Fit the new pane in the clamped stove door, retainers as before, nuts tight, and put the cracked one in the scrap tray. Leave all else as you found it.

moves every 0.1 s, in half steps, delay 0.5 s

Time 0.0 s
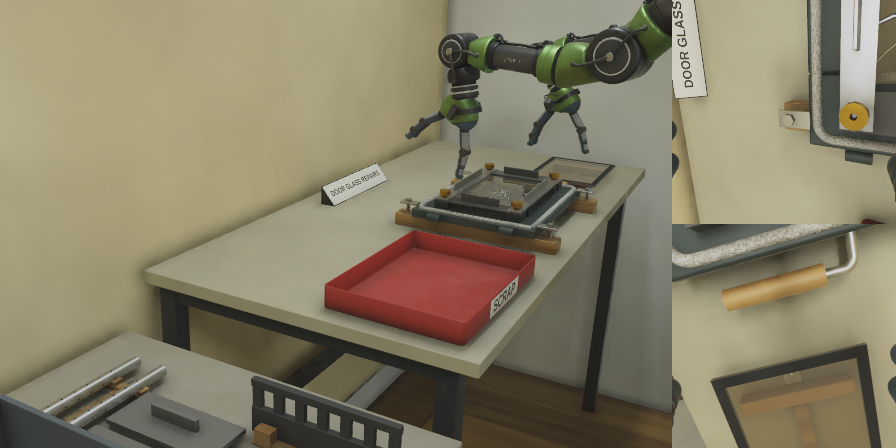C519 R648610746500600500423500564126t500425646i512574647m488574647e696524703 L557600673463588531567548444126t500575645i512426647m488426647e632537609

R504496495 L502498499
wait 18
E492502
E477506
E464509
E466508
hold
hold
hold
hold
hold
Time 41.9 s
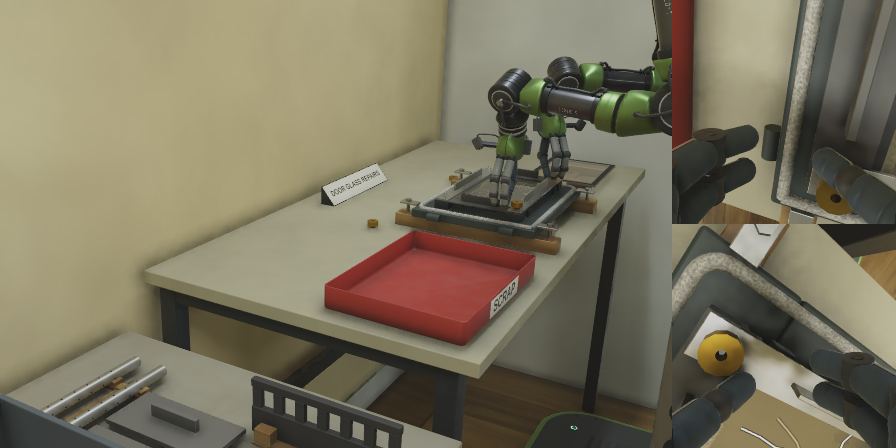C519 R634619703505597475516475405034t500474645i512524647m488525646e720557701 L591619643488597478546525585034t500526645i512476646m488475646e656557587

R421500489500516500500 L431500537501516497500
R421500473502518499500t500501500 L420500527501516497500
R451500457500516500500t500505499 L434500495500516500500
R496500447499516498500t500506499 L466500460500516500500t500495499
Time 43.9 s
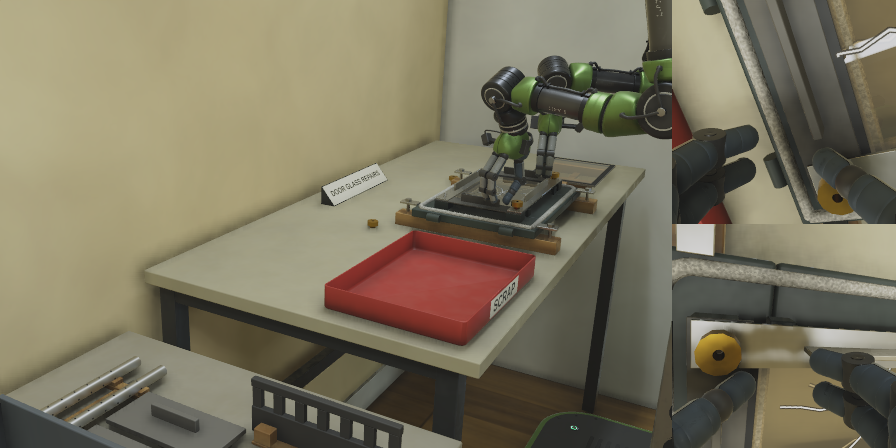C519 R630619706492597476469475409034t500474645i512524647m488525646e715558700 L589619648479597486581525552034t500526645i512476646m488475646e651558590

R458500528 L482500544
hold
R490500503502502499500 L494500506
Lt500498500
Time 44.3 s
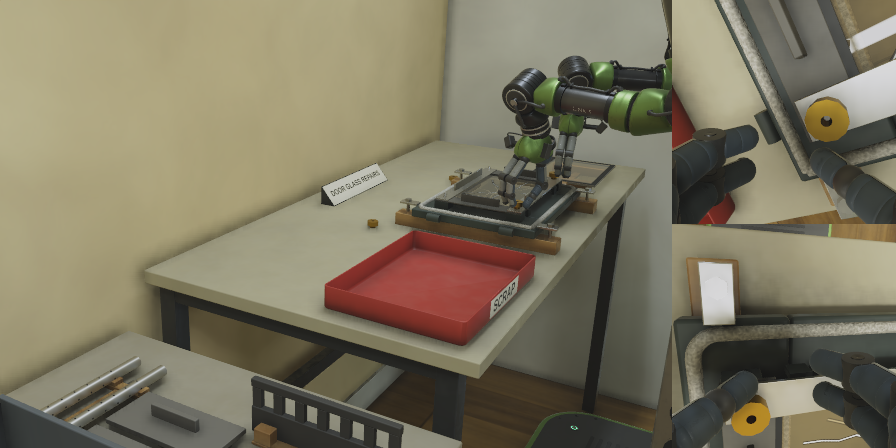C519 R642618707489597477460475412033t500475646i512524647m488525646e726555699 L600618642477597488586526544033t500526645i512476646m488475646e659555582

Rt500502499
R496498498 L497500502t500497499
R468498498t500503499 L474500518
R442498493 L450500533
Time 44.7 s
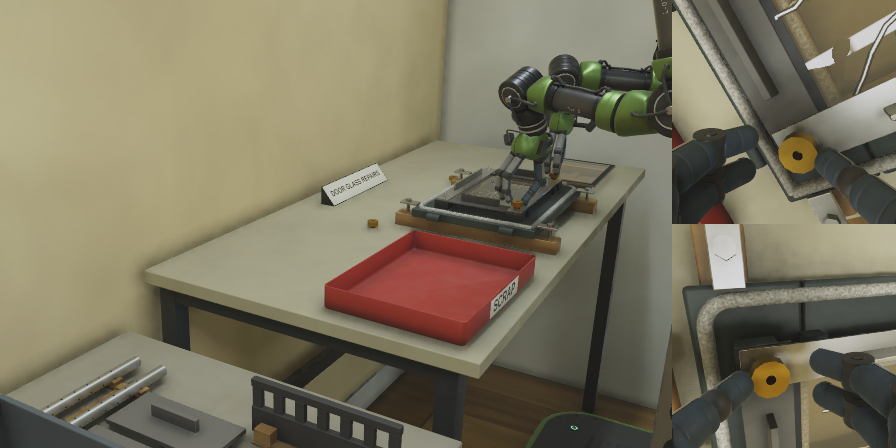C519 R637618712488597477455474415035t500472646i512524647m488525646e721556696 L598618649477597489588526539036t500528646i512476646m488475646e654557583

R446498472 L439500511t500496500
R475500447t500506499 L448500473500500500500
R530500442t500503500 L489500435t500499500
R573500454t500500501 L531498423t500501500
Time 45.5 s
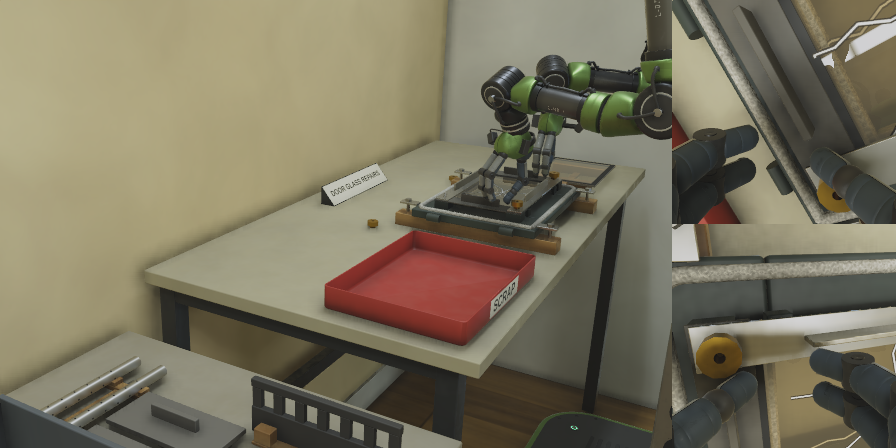C519 R629618707488597478454475415032t500475645i512524647m488525646e714559699 L589618650477597489588525539032t500525645i512476646m488475646e650559590

R426500528 L457500564
R415500514 L442502558
R434500484t500504499 L437500524
R474500450t500508499 L451502476t500494499
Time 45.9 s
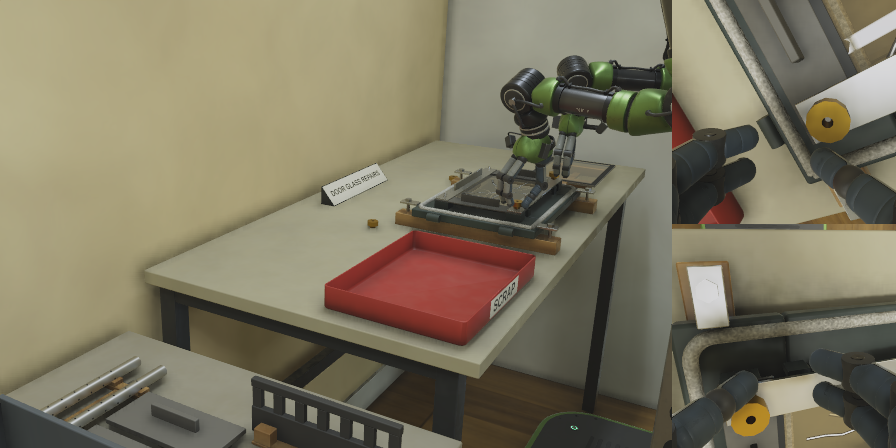C519 R642618707488597478455475415033t500474646i512524647m488525646e725555700 L599618642476597490588526539033t500526645i512476646m488475646e659555583

R532500441t500504499 L491500435t500498499
R575498455t500501500 L534498421t500499500
R588498496 L570498446
R573500536t500495501 L581500486t500504501
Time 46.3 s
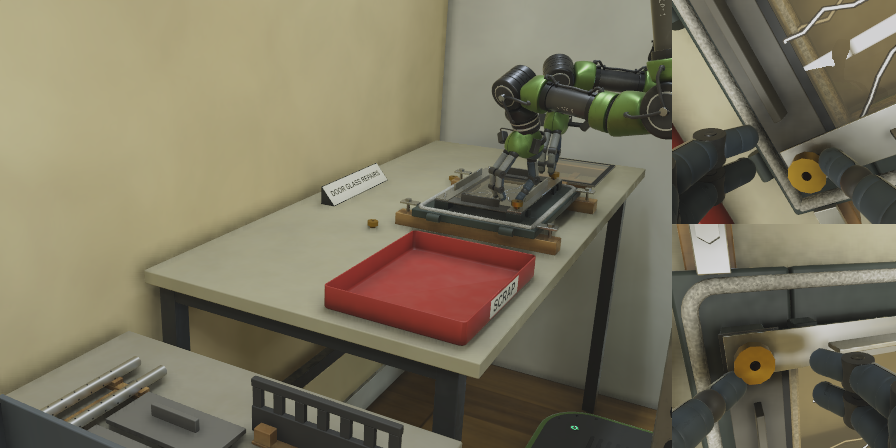C519 R630618711488597477454474415037t500471646i512524647m488525646e714559698 L592618653476597489588526539036t500528646i512476646m488475646e650559590

R518500550t500497501 L545498529t500503501
R465500542 L497500553
R425500527 L457500564
R417500513 L439502558
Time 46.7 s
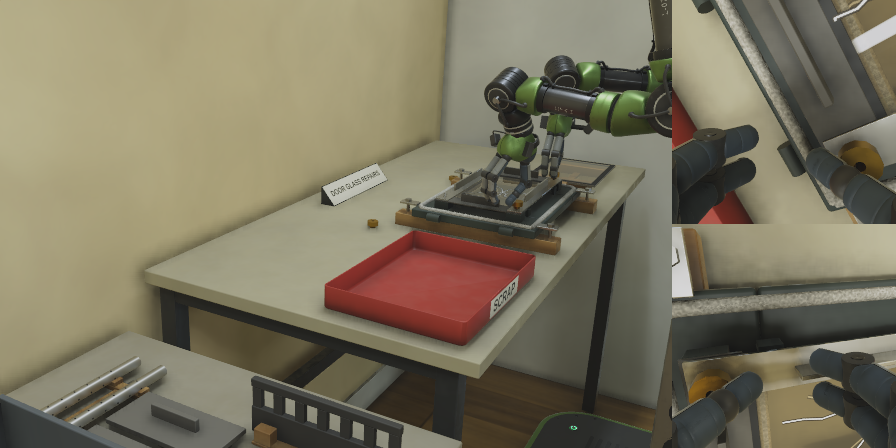C519 R635618703488597478455475414030t500478644i512524647m488525646e719557701 L592618643477597490588525539030t500522644i512476646m488475646e655557588

R436500483t500504499 L439500523t500497499
R476500452t500507499 L452500475t500494499
R532498441 L493500434t500498499
R574498453t500501500 L533498419t500499500
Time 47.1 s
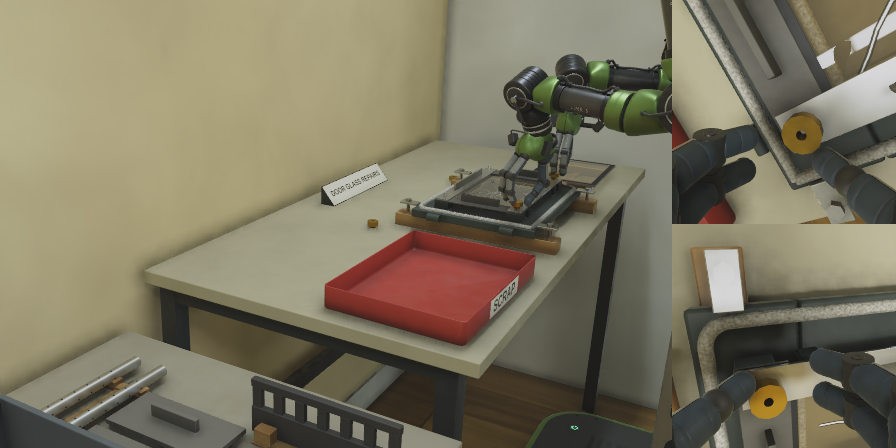C519 R639618710488597477455474415035t500473646i512524647m488525646e724556697 L599618647476596489588526539035t500527646i512476646m488475646e656556583

R587498494 L568498447t500501500
R573502536t500495501 L581500486
R518500550 L545498529
R466500541t500499500 L497500553
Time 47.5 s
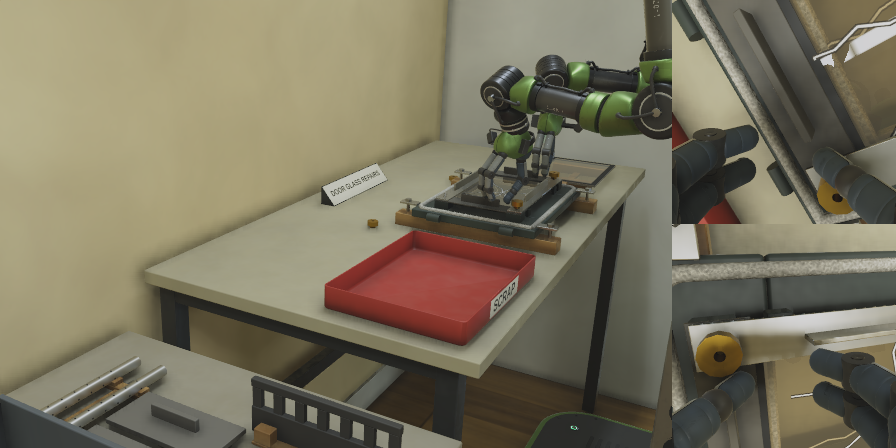C519 R629618707488597478454475415034t500474646i512524647m488525646e714559699 L589618650477597489589525539034t500526645i512476646m488475646e650559590

R427500526 L457500564
R417500513 L439502558
R434500484 L439500523
R476500452t500508499 L451500476t500495499
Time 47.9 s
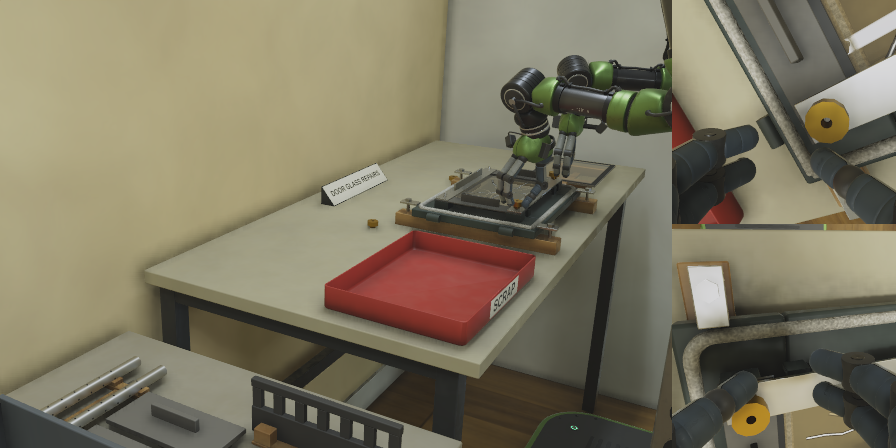C519 R642618707488597478455475415034t500474646i512524647m488525646e725555700 L600618642476597489588526539033t500526645i512476646m488475646e659555583

R532500441t500504499 L491500435t500498500
R574498453t500501500 L533498419
R588498496 L570498446
R573500536t500495501 L581500486t500504501
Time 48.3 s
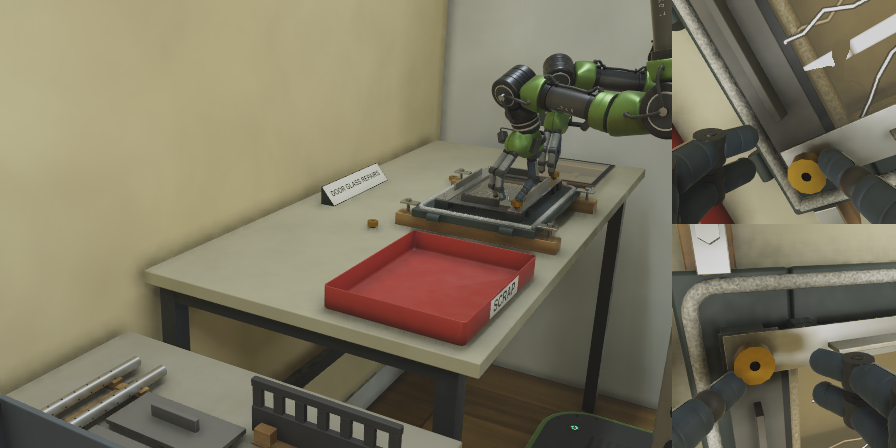C519 R631618712488597478454474415039t500469646i512524647m488525646e717558697 L594618653476597489588526539036t500529646i512476646m488475646e651558587

R518500550 L545498529
R465500540t500499500 L497500553
R425500527 L457500564
R417500513 L439502558
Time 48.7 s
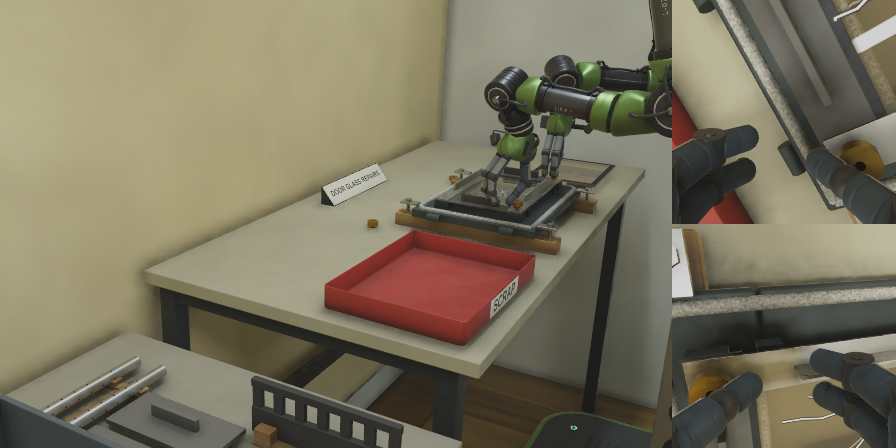C519 R637618703488597478455475414031t500476645i512524647m488525646e723556701 L594618642477597490588525539031t500524645i512476646m488475646e658556586

R434500484 L437500524
R476500452t500508499 L451502476t500495499
R532498441t500503500 L491500435
R574498453 L533498419t500499500
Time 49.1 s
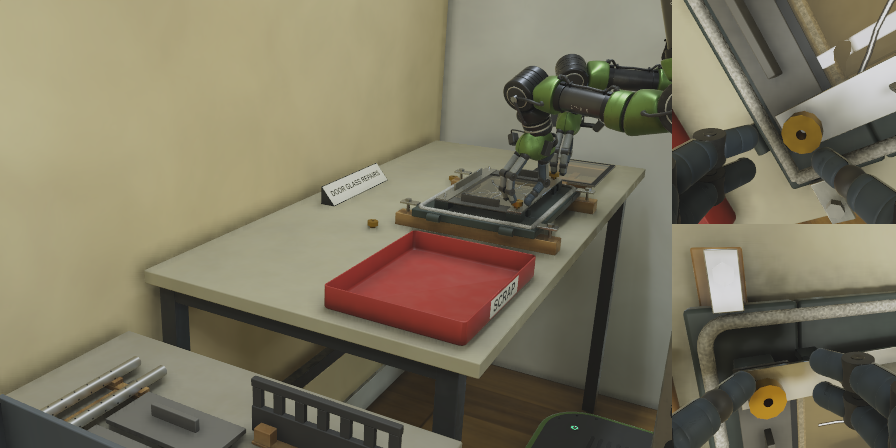C519 R639618710488597477455474415035t500473645i512524647m488525646e724556697 L599618647476596489588526539034t500527646i512476646m488475646e656556582

R588498496 L570496446
R573502536t500496501 L582500485t500504501
R518500550 L545498529
R465500540 L497500553
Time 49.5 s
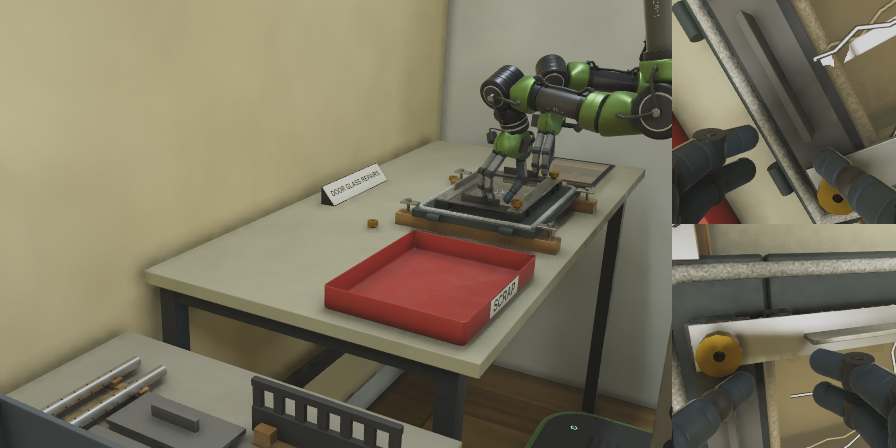C519 R629618707488597478454475415034t500474645i512524647m488525646e714559699 L589618650477597489589525539034t500527645i512476646m488475646e650559591

R425500527 L457500564
R417500513 L439502558
R434500484 L439500523
R476500452t500508498 L451502476t500495499
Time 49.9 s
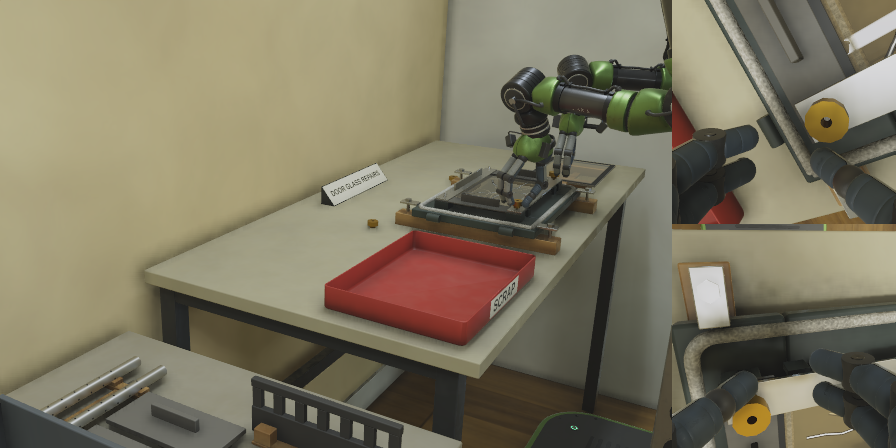C519 R642618707488597478455475415033t500475646i512524647m488525646e725555700 L600618642476597489588526539033t500526645i512476646m488475646e659555583

R530498442t500504499 L491500435
R574498453t500501500 L533498419t500499500
R587498494 L570498446
R573500536t500495501 L582500485t500504501
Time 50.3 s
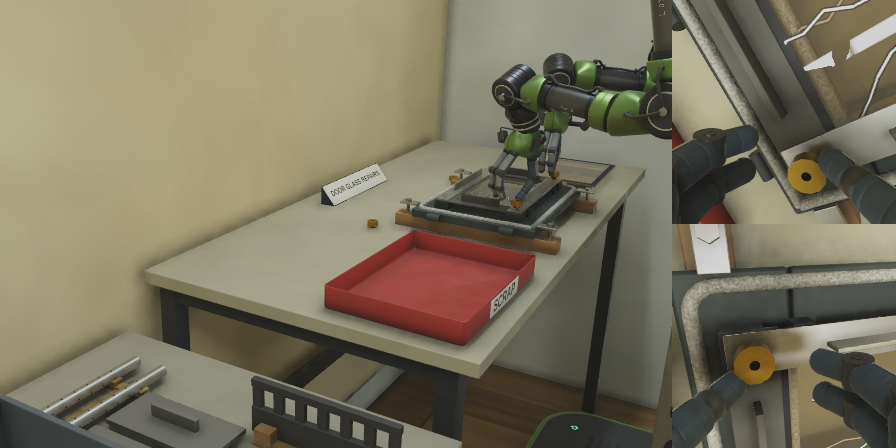C519 R631618712488597478454474415039t500469646i512524647m488525646e717558697 L594618653476597489588526539036t500529646i512476646m488475646e651558587

R520500553 L549498531
R475500548t500499500 L508498551
R461502528 L485500544
R473500514 L485502525
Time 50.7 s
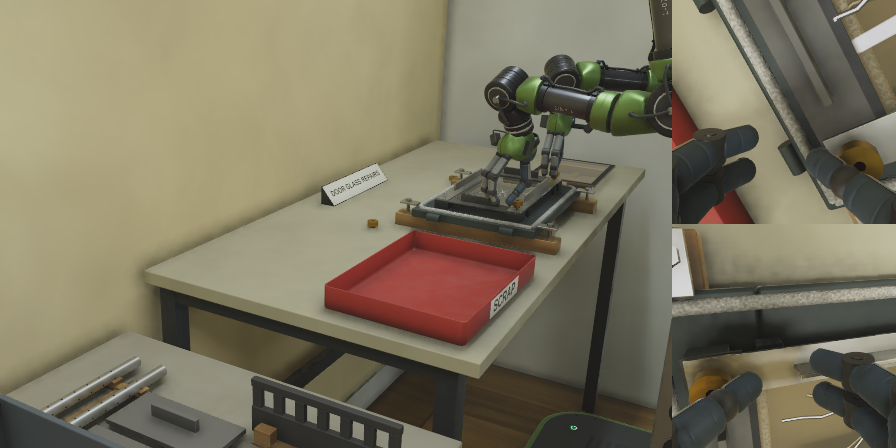C519 R635617703488597478455475414030t500478645i512524647m488525646e719557701 L592618643477597490588525539030t500523644i512476646m488475646e655557588

R490500503
Lt500499500
Rt500502500 Lt500498500
hold
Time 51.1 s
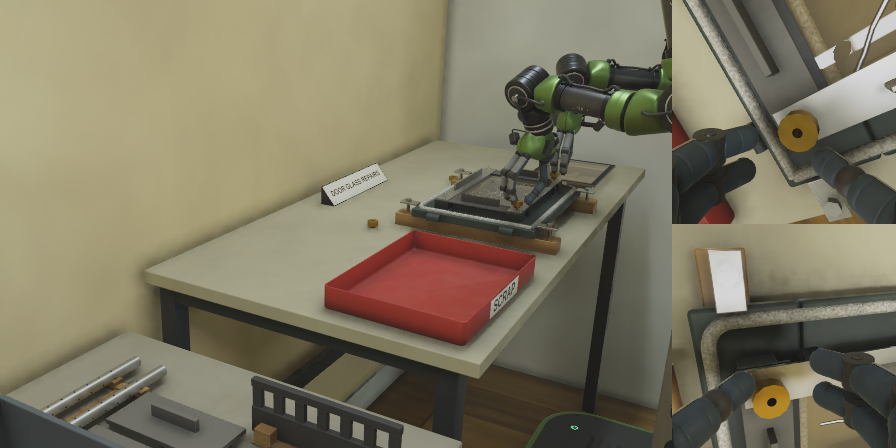C519 R638617711488597477454474415035t500473646i512524647m488525646e722556696 L599617648476596489588526539034t500526645i512476646m488475646e654556583

Rt500503500
hold
R493500500t500503499 L494500501
R468500498 L475500517t500498500
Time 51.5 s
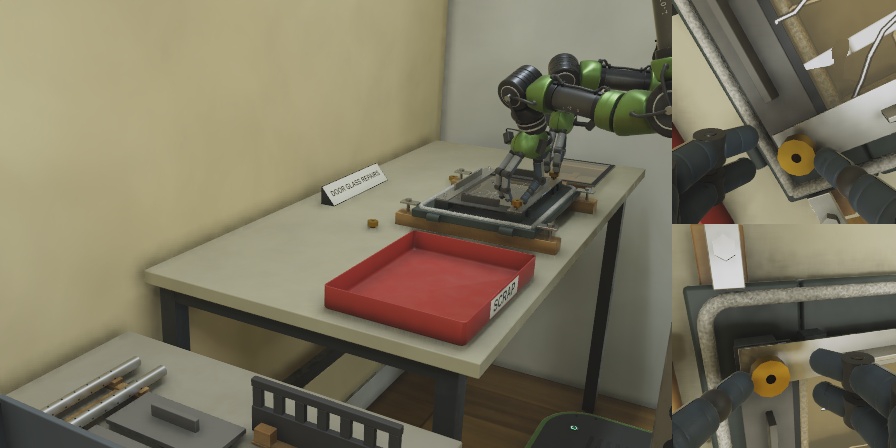C519 R637618712488597478454475415035t500472646i512524647m488525646e721556696 L599618649477597489588526539035t500527645i512476646m488475646e653557584

R442500493 L454500528
R447500471t500504499 L442500509
R475500447 L450502472
R529498443t500501500 L489500435
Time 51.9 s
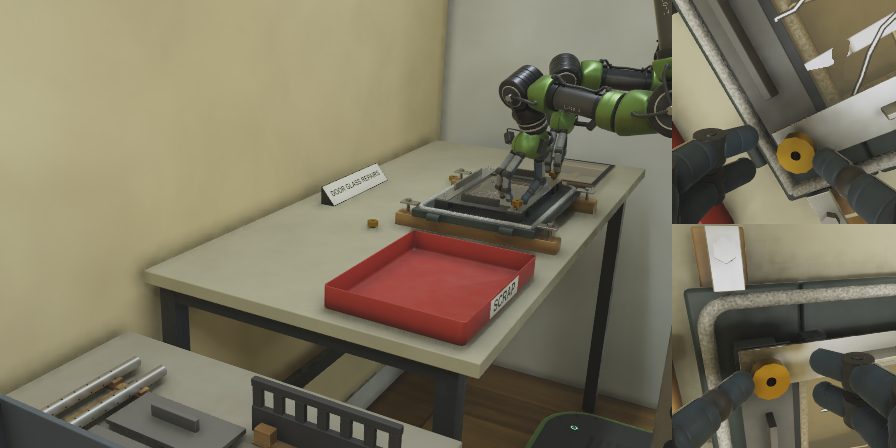C519 R637618712488597478454475415035t500473646i512524647m488525646e721556696 L599618649476597489588526539034t500527646i512476646m488475646e653557584

R571498455t500499500 L531498423t500501500
R584498496t500498501 L568498447
R570500535t500495501 L582500488
R518500550t500498501 L546498530
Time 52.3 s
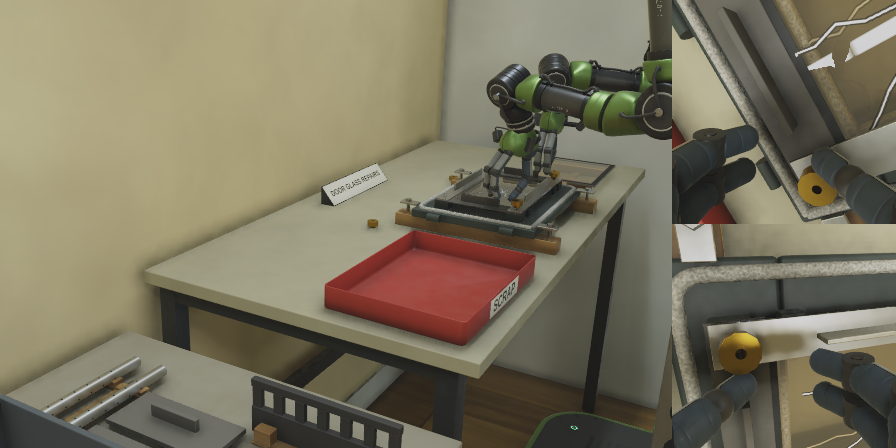C519 R629618708488597478454475415032t500475645i512524647m488525646e714559699 L590618651477597489588526539033t500525646i512476646m488475646e650559590

R466500541t500499500 L497500553
R427500526 L457502564
R417500513 L439502558
R436500483 L441500522
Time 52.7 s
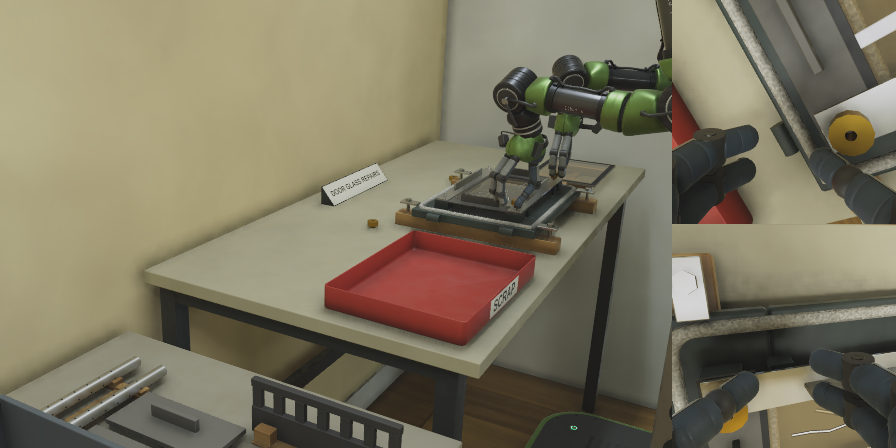C519 R640617704488597478455475415033t500475645i512524647m488525646e723556701 L596618641477597490588526539033t500525646i512476646m488475646e658556586

R477502451t500507499 L451502473t500496499
R532500441t500503500 L493500434
R575498455t500501500 L534498421t500499500
R587498497 L570498446
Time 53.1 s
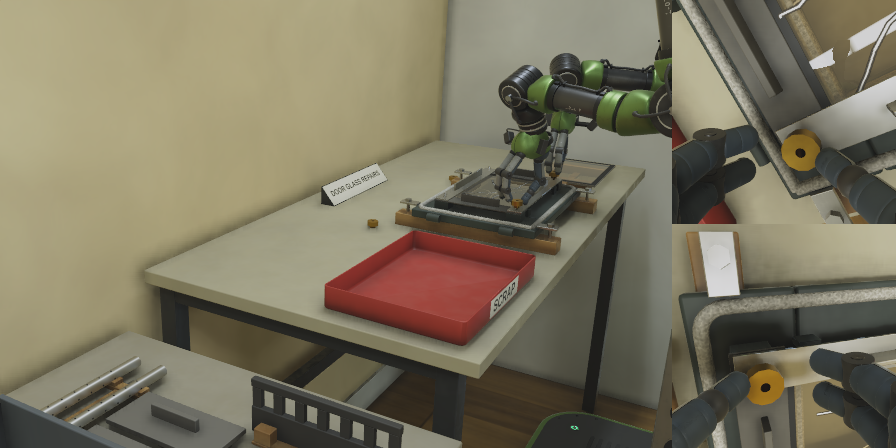C519 R635617711488597478454475415040t500468646i512524647m488525646e721557697 L597617650476597489589526539037t500530646i512476646m488475646e654557584

R571500537t500496501 L579500488t500505501
R517500551 L547500532t500502500
R464502541 L506500552
R427502526 L485500544
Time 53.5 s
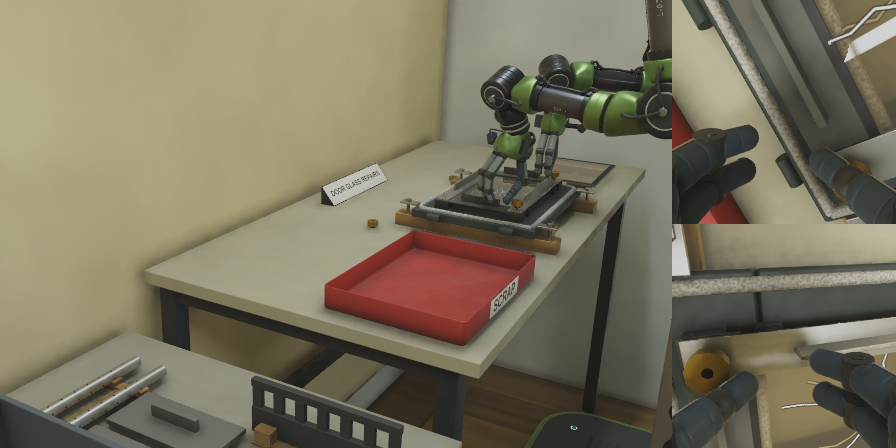C519 R631618704488597478455475415031t500477645i512524647m488525646e716558700 L589618646477597490588525539030t500523645i512476646m488475646e652558590

R417500513
R438500482t500504499
R479500450t500506499
R535498442
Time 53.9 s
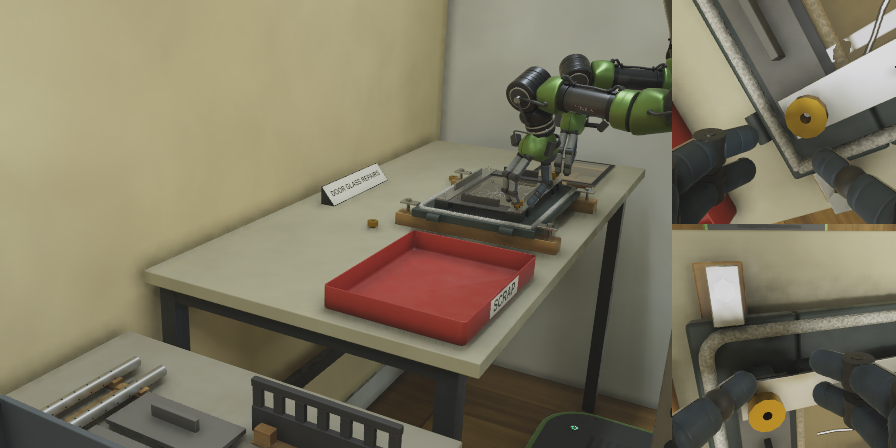C519 R642617709487597477455474415034t500474646i512524647m488525646e726555698 L601617644476596489588526539034t500526645i512476646m488475646e658555581

R574498456t500501500 Lt500498500
R585500498
R567502537t500495501 Lt500497500
R518500552t500498500
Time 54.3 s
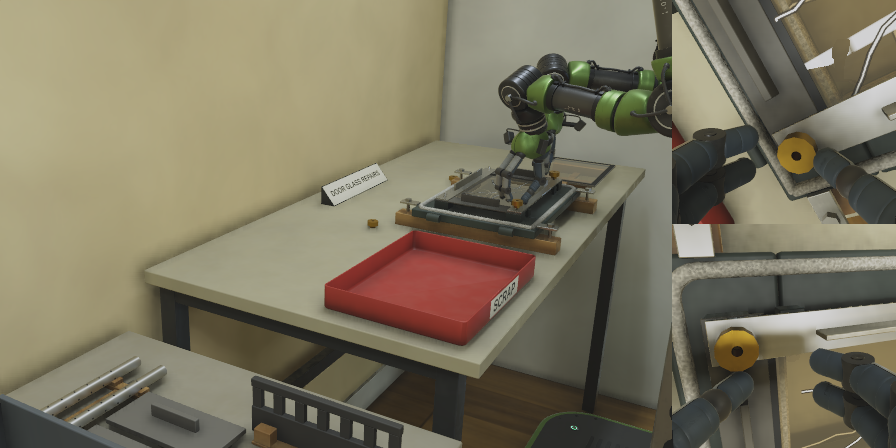C519 R629618710488597477454475415035t500473646i512524647m488525646e714559698 L598618649477597489588526539035t500527645i512476646m488475646e654557583

R476500545 L498502501502500499500
R465502528509500495500 L498504501505500490500
R478506513519500489500 L500508500508500481500
R494508506527500486500 L503508501511500475500
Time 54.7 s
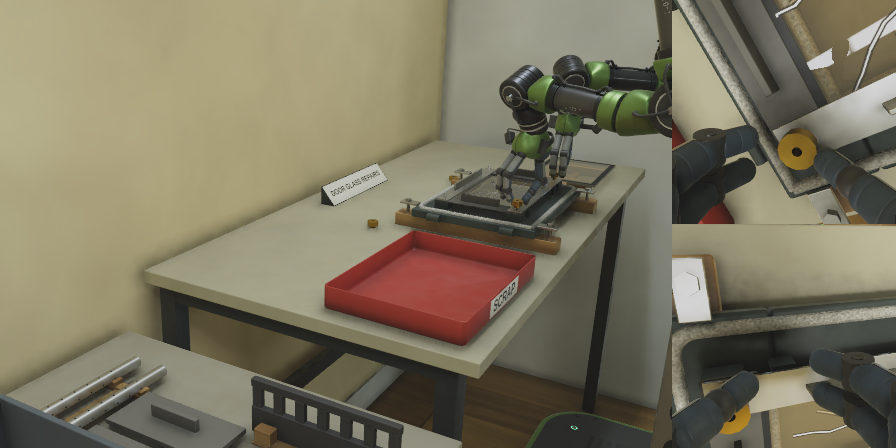C519 R641618706488597478455475415033t500475645i512524647m488525646e725555700 L599617649476597490588526539034t500527646i512476646m488475646e654557583

R500510504527500486500i500496500m500496500 L505510501512500474500i500503500m500504500
R504510502525500487500i500495500m500490500 L505508501512500474500m500503501
R504508502522500489500i500495500m500495500 L505508501510500478500t500490497i500506498m500507498
R503504501515498493500i500495500m500495500 L503504501507500484500t500497500i500502500m500503500
